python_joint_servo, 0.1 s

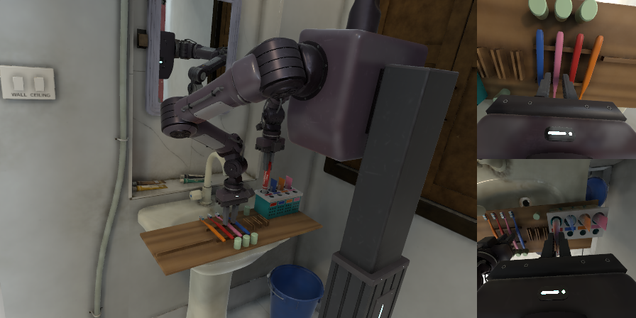R joints 90 33 -110 100 -71 -3 -22, 443 -137 206, -3 -1 -100, -3 -100 1, 9. L joints 58 23 -101 85 -64 -27 147, 383 67 47, 0 0 -100, 3 100 0, 23. Torso joints 830. Base. Camera -432 693 623, 75 -58 -31, -58 -81 11
right.servo_j([1.562, 0.584, -1.925, 1.754, -1.238, -0.052, -0.384])
right.gripper.move(0.009)
left.servo_j([1.014, 0.395, -1.755, 1.479, -1.112, -0.472, 2.564])
left.gripper.move(0.023)
torso.move(0.830)
base.move(0.000, 0.000, 0.000)

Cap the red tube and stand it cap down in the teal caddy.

right.servo_j([1.510, 0.564, -1.953, 1.704, -1.189, -0.084, -0.413])
right.gripper.move(0.008)
left.servo_j([0.987, 0.381, -1.769, 1.429, -1.065, -0.475, 2.524])
